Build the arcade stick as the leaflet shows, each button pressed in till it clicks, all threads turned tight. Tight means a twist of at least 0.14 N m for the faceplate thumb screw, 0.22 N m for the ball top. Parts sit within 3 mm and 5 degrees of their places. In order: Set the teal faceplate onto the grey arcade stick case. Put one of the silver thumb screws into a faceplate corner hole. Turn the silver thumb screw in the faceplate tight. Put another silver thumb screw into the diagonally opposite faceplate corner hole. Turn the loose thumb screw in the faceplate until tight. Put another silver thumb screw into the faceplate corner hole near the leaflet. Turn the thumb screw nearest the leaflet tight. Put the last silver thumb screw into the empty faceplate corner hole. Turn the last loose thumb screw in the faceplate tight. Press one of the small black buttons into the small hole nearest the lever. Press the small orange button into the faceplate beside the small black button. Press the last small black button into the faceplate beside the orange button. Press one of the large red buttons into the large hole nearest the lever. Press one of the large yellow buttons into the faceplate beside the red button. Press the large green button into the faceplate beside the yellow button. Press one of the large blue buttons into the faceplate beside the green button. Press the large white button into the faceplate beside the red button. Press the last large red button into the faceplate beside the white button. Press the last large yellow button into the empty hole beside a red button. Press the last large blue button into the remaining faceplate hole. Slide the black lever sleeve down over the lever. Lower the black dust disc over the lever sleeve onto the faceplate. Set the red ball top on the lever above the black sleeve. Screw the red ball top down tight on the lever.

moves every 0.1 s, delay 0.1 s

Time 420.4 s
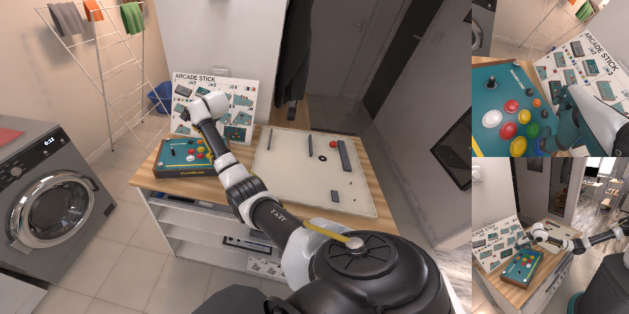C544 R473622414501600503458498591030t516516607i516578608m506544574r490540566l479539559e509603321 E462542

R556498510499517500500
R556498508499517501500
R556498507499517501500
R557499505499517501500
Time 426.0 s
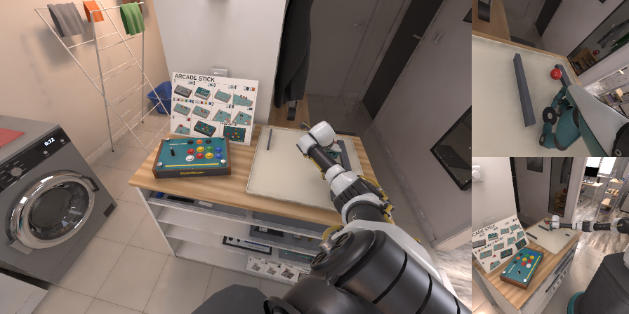C543 R600652410500600499584500554019t517522607i517570608m506544567r490540560l479540554e576598315 E462542

R500496499m500500497r500501498l500501498
R500492499
R500487499
R499485498m500501499r499501499l500501499
R499483498
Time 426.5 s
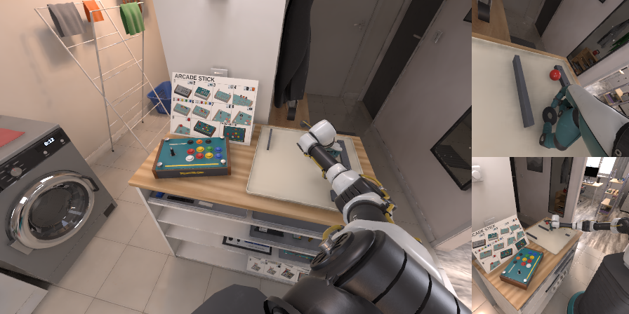C544 R600650410500600499584500554019t517522607i517570608m506544565r490541558l478541553e577597314 E462542

R499482498
R499477499500498500500t500502499r500501500
R497473499500494500500t499501499i500496498m500500502r500500501l501499501
R491471500500488500500r500500502l501499502
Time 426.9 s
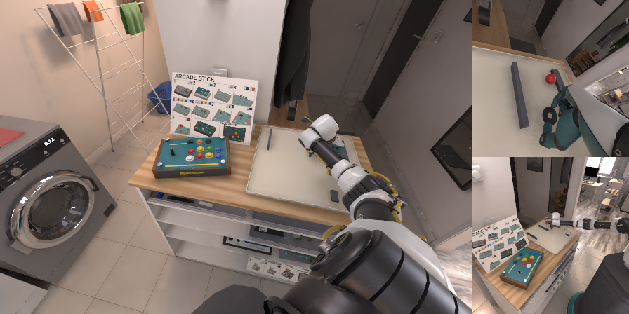C543 R600644410500600499584500554020t517522607i517570608m506545564r490542557l478542552e580593314 E462542

R481473501500483500500m500499503
R470477502500481500500
R461481502500480501500
R454483503500479501500
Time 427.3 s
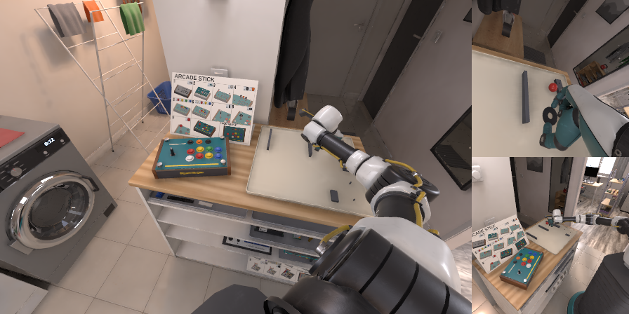C543 R593634411501600500572500570020t516522607i517570608m506544567r490542559l479541554e589583312 E462542

R449485503500479501500
R444486502500480501500
R442488502500481500500
R441490502500481500500
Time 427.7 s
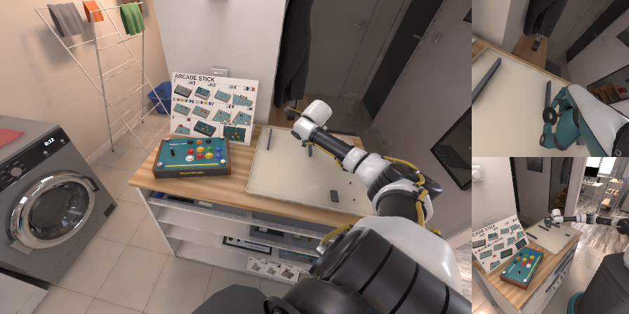C543 R574629413500600500549500587019t516522607i517570608m506544567r490542560l479541554e588584313 E462542

R441492501500481500500
R441492500500482500500
R441493499500483500500
R441493498500483501500
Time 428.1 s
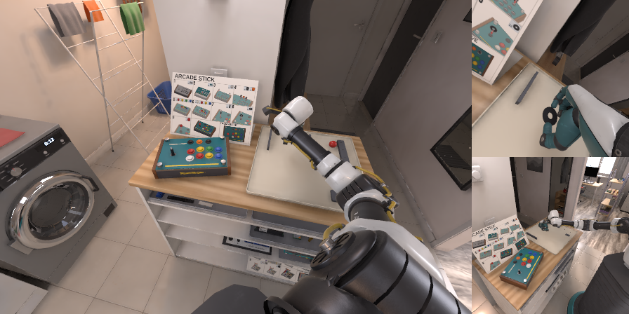C543 R552626414501600500526500597019t516522607i517570608m506544567r490542559l479541554e575597316 E462542

R441494498500483501500
R442494497500484500500
R441495497500484500500
R442496496500484500500
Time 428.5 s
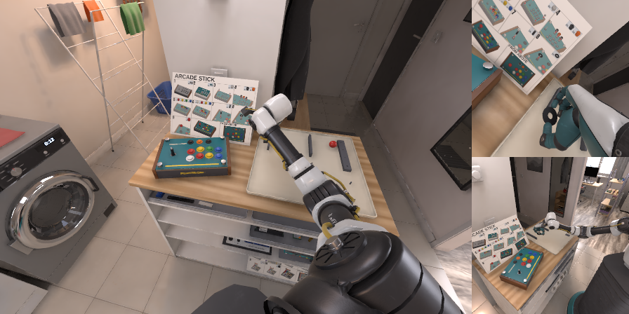C543 R529624413500600500503500600019t516522607i517570608m506544567r490542559l479541554e557605319 E462542

R442496495500484501500
R442496494500484500500
R442496493500484500500
R442497493500483500500
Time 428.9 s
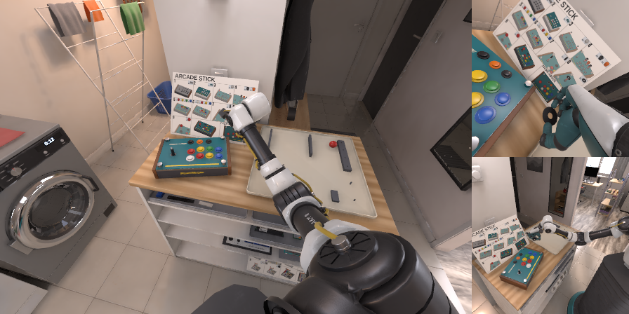C544 R506623412500600499481501598019t516522607i517570608m506544567r490542560l479541554e538609321 E462542

R442497492500483501500
R442497492500483501500
R443497491501483500500
R442498490501483500500
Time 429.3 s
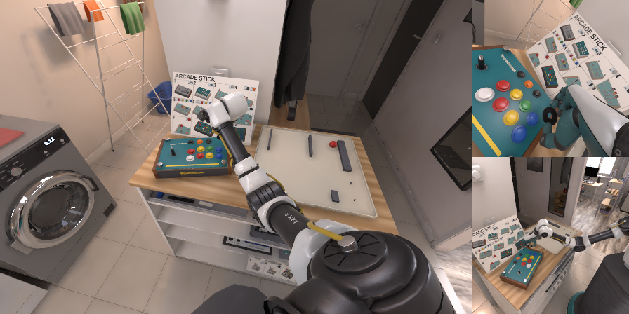C543 R483622410500600499460501591019t516522607i517570608m506544567r490542559l479541554e520608321 E462542

R442499489500482500500
R442499488500481501500
R443499488500480501500
R446501487500480501500
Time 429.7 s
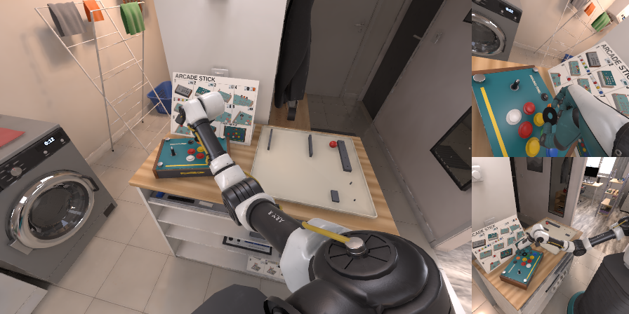C543 R461623406501600499438501579019t516522607i517570608m506544567r490542560l479541554e505603320 E462542

R451502487500480500500
R459504488501480500500
R469505490501480501500r500500501l500500501
R481505493500484501500t500502499i501495498
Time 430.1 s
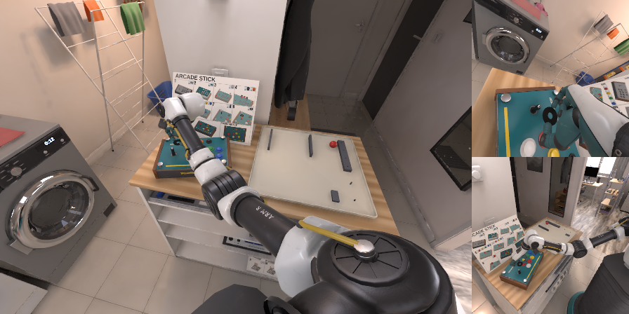C543 R441624402501600499419501559019t516522607i517570608m506544567r490542560l479541554e494595320 E462542

R492502496t500503499m500500499r500500499l500500499
hold
Rt499502499i501496499r500500499l500500499
Rm500500501l501500501
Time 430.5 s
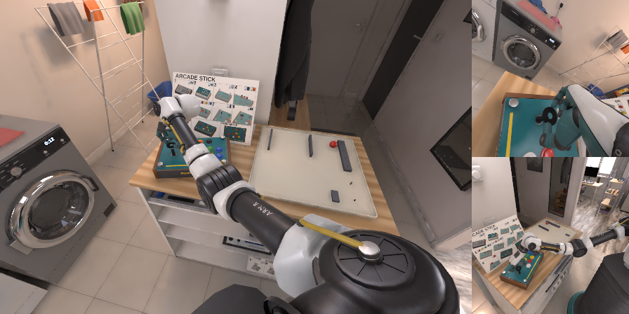C544 R437626400500600499412501547019t517522607i517570608m506544567r490542559l478541554e492592321 E462542

R499499499r500500501
R499503499501500500500
R499507498
R500508498
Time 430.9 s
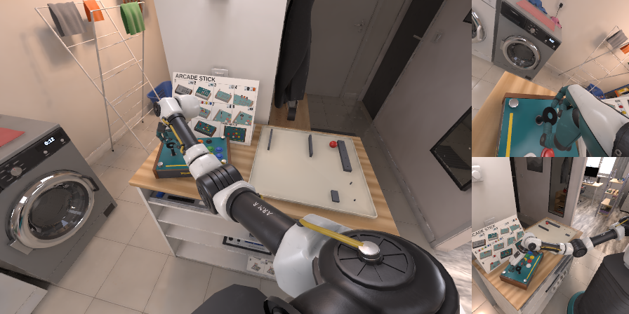C543 R436626401500600500412500547019t516522607i517570608m506544567r490542560l479541554e492592321 E462542

R500506498
hold
hold
hold
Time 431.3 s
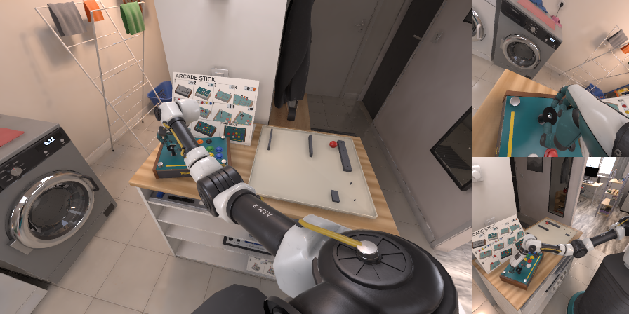C543 R436630400500600500412500547019t516522607i517570608m506544567r490542560l479541554e492593320 E462542

R501501498
R501504497
R501505497
R500503498
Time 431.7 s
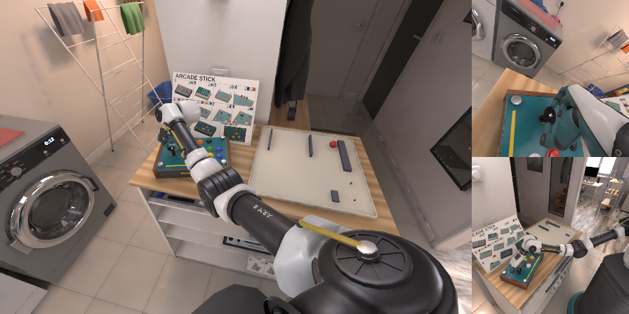C543 R437631400500600500412500547019t516522607i517570608m506544567r490542560l479541554e493594320 E462542

hold
hold
hold
R500502498
R500505498
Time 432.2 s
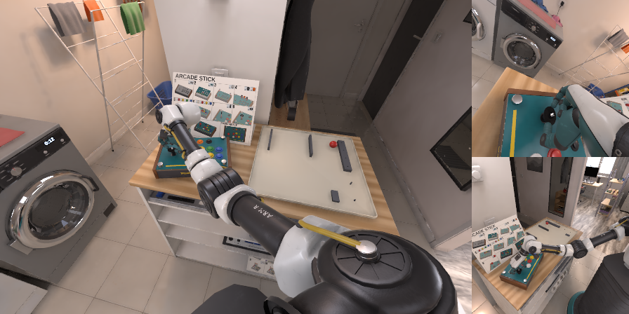C543 R437632400500600500412500547019t516522607i517570608m506544567r490542560l479541554e493594320 E462542

R500508498
R500507499
R500507499
R500506498
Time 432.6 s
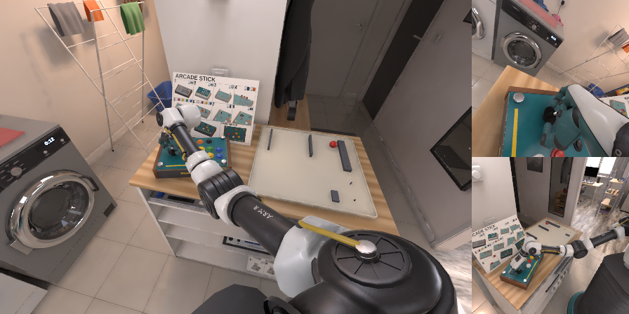C543 R436635400500600500412500547019t516522607i517570608m506544567r490542560l479541554e493595320 E462542

R500504498
hold
Rt501502499i500495498
Rt501503499m501500500r500500499l500500499
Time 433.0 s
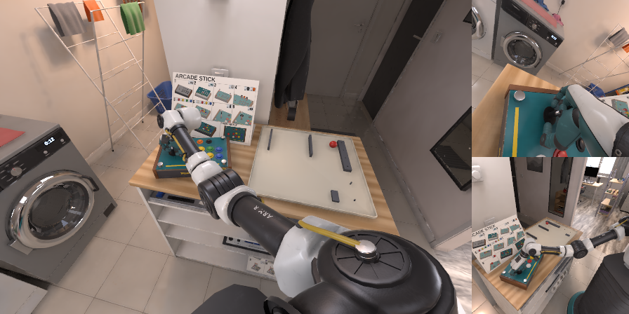C543 R436637400500600500412500547019t516522607i517570608m506544567r490542560l479541554e493595320 E462542

Rm500501499r500500498
Rt500502499i501497499r500500499
Rt499500500i501500500m499500501r500500501l500500501
Rt499498500i500502500m500499501
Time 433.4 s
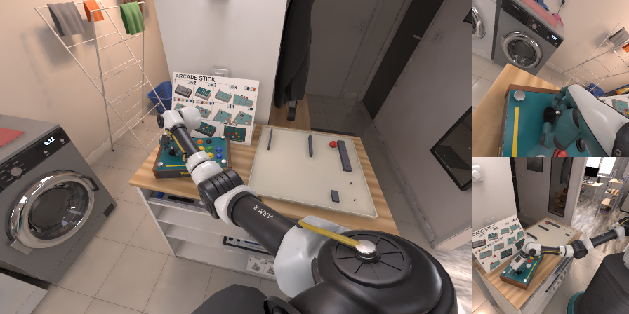C543 R436637400500600500412500547020t517522607i517570608m506545565r490542559l479541553e493595320 E462542

Rt498495500i500505500
Rt499492501i499510500m500500502r500500502l501500501
Rt500495500i499508500m500501504r500499503l501499503
Rt500497500m500501506r500498503l501498503
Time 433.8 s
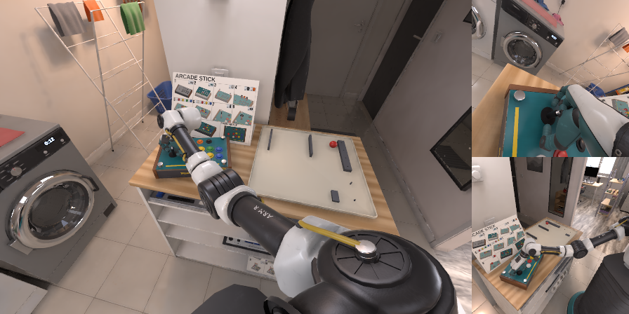C543 R436637400500600500412500547027t516517607i517574608m506544566r490542561l478540555e493595319 E462542

Ri499501500m500499509r500499503
R500495497m500499508r500500502l500500502
R499488497m500499509r500500502
R499480497
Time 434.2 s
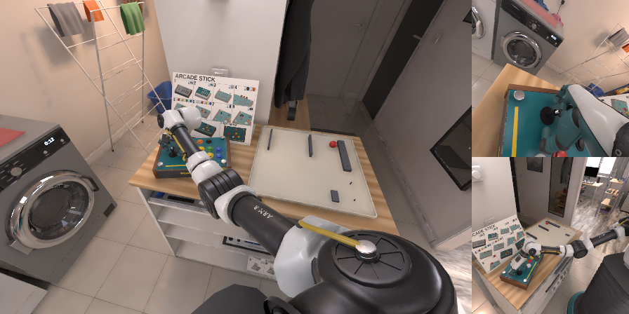C543 R437637400500600500412500547031t516515607i516579608m506543573r490540564l479539558e493595320 E462542

R499475498r500500501l500500501
R500474499m500500498
R500475499m500500496
R501480499
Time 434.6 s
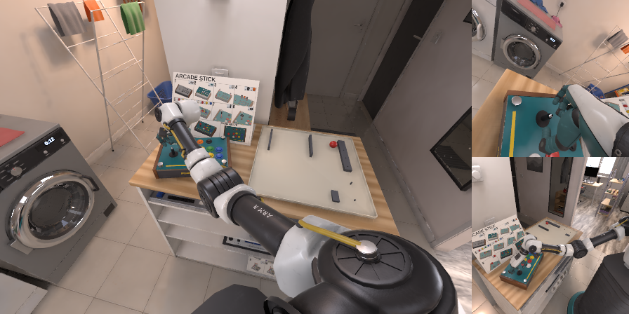C543 R436629400500600500412500547031t516514607i516579608m506543578r490540566l479539559e493594320 E462542

hold
hold
hold
hold
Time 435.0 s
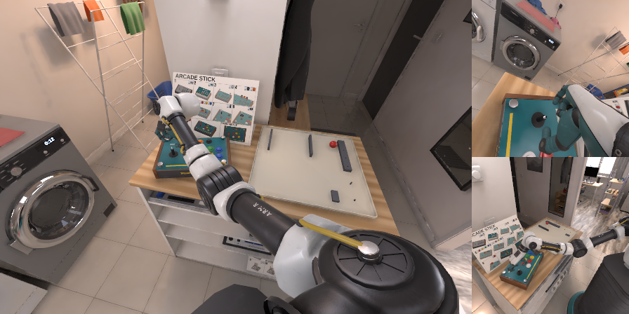C543 R437624400500600500412500547031t516514607i516579608m506543575r490540566l479539560e492592321 E462542

hold
Rt501499504i500503506m500500504
Rt502492512i502511514m499502521
Rt500483516i504521516m499523542
Rt498477512i505522510m500555545
Rt499482504i506514502m501554529
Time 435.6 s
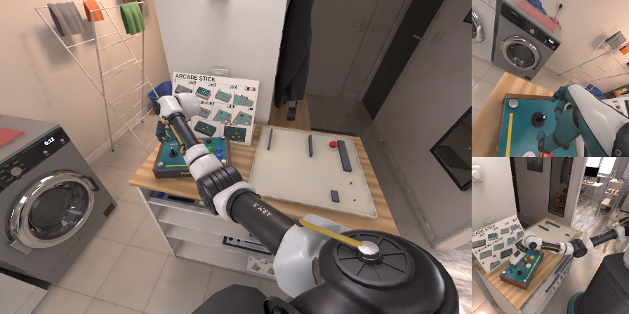C543 R437624400500600500412500547056t517503622i518597624m505552607r490540566l479539560e492592321 E462542

Rt500490499i505505499m501541509
Rt500496499m501519500
Rt499498500
hold
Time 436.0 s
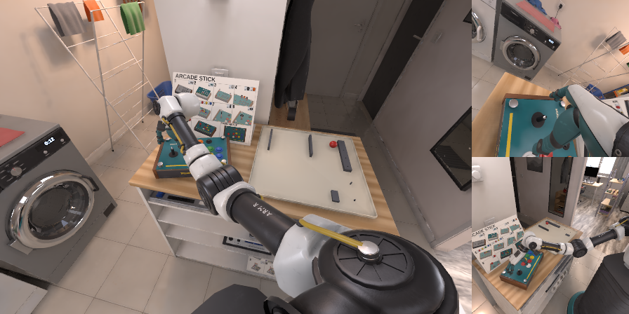C543 R437624400500600500412500547096t516489623i523602625m506604625r490540566l479539560e492592321 E462542

hold
hold
R499486495t500510501i500496500m500494500
R498475489t500516501i500490500m500488500
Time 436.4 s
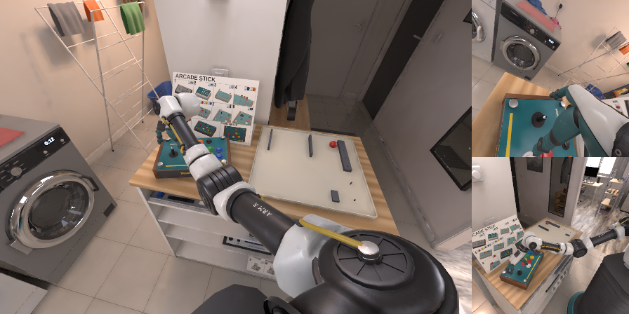C543 R437624400500600500412500547096t515488623i524602626m506606625r490540566l479539560e492592321 E462542

R495470478t500515501m500488500
R493475467t500512500m500488500
R491485461t500513500i500494499m500488500
R491494461t500507500i500490500m500488500
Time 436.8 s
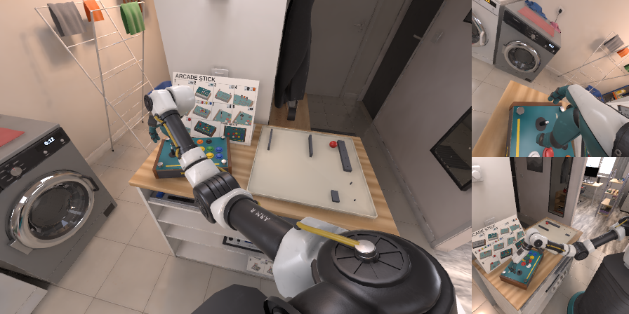C543 R435614391500600500412500547070t515506624i523592626m506592625r490540566l479539560e491595317 E462542

R493504469t500506500i500489500m500489500
R496508480t500503500i500496500m500495500
R499507490i500496500m500497500
Rt500506499m500497499l500500499
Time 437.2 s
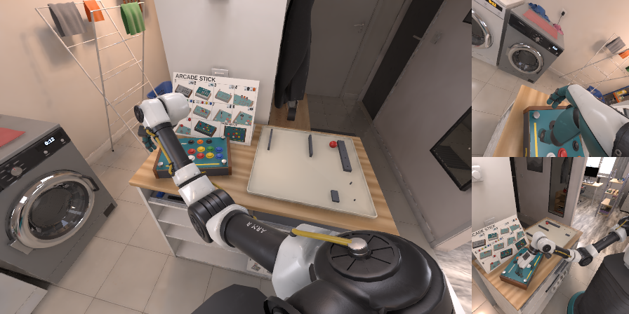C543 R432616381500600500412500547052t515514624i523582626m506580625r490540566l479539560e488602310 E462542

Rt500501500m500499500l501500500
Rt500508499i500496499m500495499r500500499l500500499
Rt500498501i500499500m500501501r500500501l500500501
Rt500498500m500501500 B501499498
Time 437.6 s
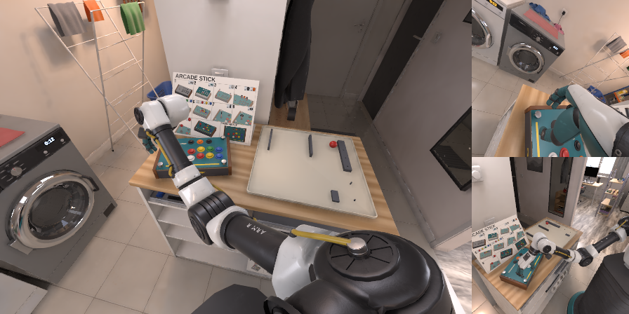C543 R432617381500600500412500547043t515519624i523578625m506577625r490540565l479539559e488603309 E462542

Rr500500501 B503495489
Rm500501500 B506490477
B509484464
B512478452
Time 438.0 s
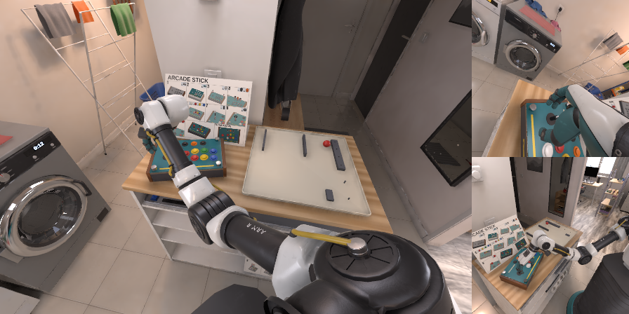C543 R433617381500600500412500547048t515515624i523578626m506579625r490540566l478539560e488603309 E462542

B514474442
B515470434
B516467428
B517466424
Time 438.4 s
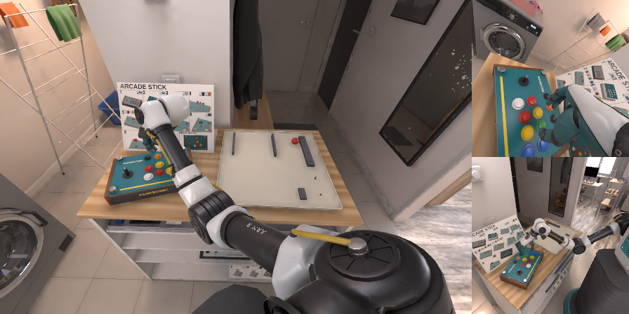C543 R433617381500600500412500547048t515515624i523578626m506579625r490540566l478539560e486603307 E462542

B518465421
B518464420
B518465423
B517468427
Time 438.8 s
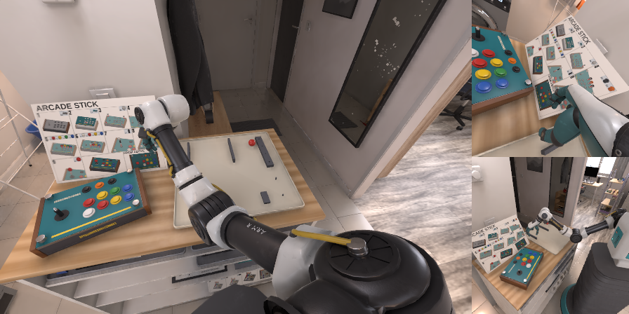C544 R433617381500600500412500547048t515515624i523578626m506579625r490540566l478539560e486603306 E462542

B516471433
B513474442
B511478453
B509484464
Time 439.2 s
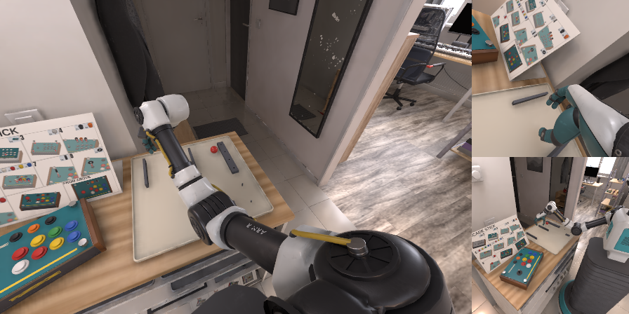C544 R432617380500600500412500547048t515515624i523578626m506579625r490540566l478539560e486603306 E462542

B506490476
B503495488
hold
hold
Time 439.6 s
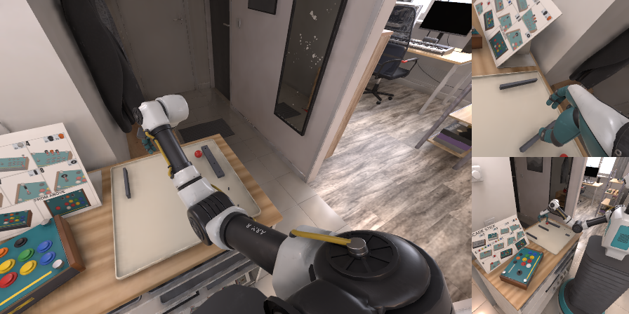C544 R432617380500600500412500547048t515515624i523578626m506579625r490540566l478539560e487603308 E462542

hold
hold
R509492509500505500500
R518487518500509500500
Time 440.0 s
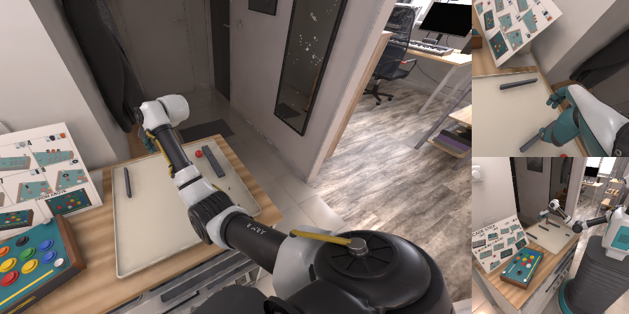C543 R433617381500600500412500547048t515515624i523578626m506579625r490540566l478539560e488603309 E462542

R528488528500511500500
R533497534500511500500
R536505537500511500500
R536510537501510500500
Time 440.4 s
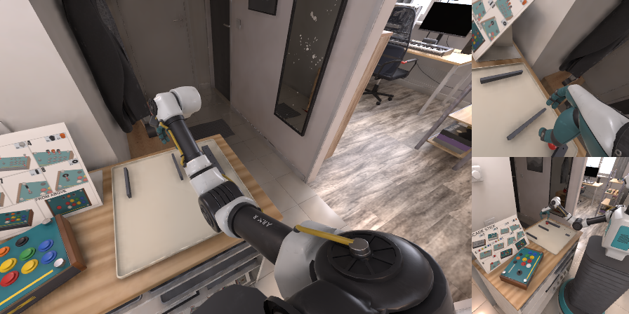C543 R443614393500600499420500560048t515515624i523578626m506579625r490540566l478539560e493601315 E462542

R534516535501509500500
R532522532501509500500
R526530526500509500500
R520535519500508500500
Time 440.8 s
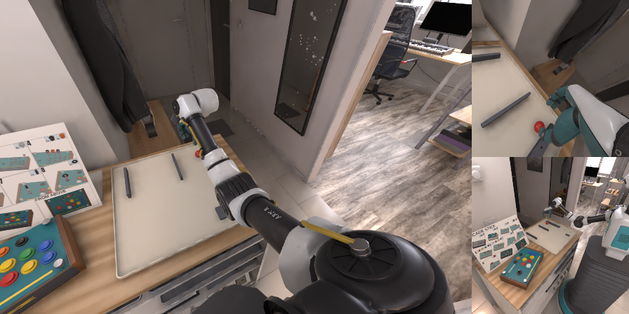C544 R456622406500600500428500569048t515515624i523578626m506579625r490540566l478539560e502600321 E462542

R512533511501505500500
R506526505501503500500
R502514500
hold
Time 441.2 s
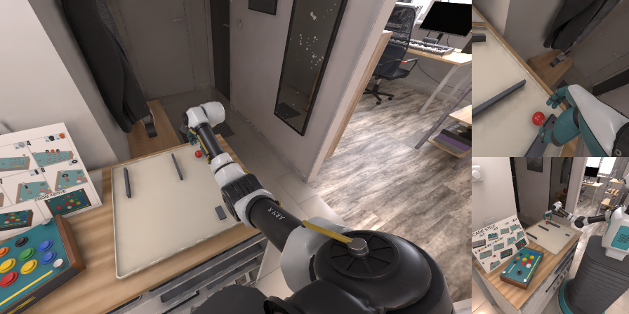C544 R461634411500600499433500574048t515515624i523578626m506579625r490540566l478539560e506602322 E462542

hold
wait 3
R501498499
hold
hold
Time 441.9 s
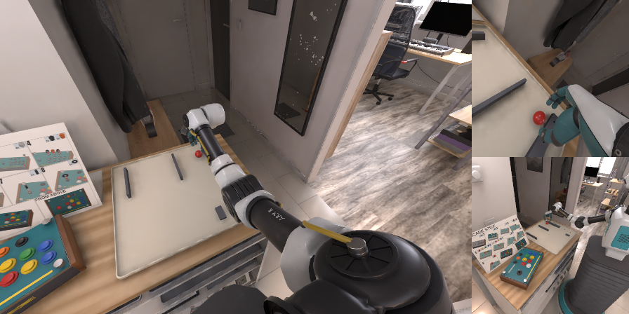C543 R461635411500600500433500574048t515515624i523578626m506579625r490540566l478539560e506602321 E462542

hold
R498509499
R496519499
R496522499
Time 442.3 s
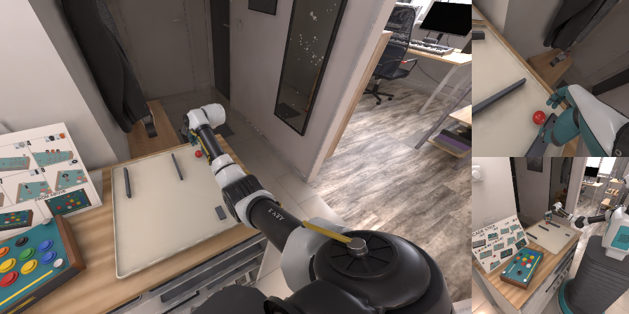C543 R461636411500600500433500574048t515515624i523578626m506579625r490540566l478539560e506602321 E462542

R499517499
R500512499
R500509498
hold
